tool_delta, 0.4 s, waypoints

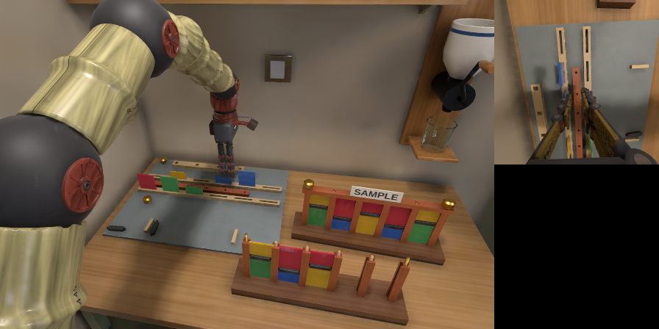R -69 562 785, 0 100 -1, -19 -1 -98, 20. Base. Camera 1490, -1 57 82, 100 2 0

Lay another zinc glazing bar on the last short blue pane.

R468464527501500499500 B501500500
